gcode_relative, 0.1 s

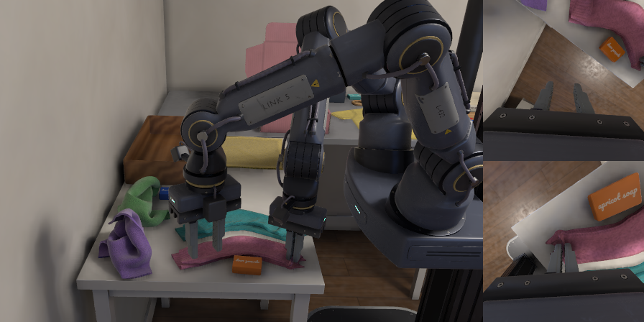R 345 188 786, 1 0 -100, 89 -45 0, 4. L 526 336 911, 0 0 -100, -88 -48 0, 35. Base. Camera 489 971 1371, -3 -91 -42, -100 2 3

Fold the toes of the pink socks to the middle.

T1 G91 G1 X1.1 Y-0.2 Z0.1 A0.0 B0.0 C0.0 S3.0
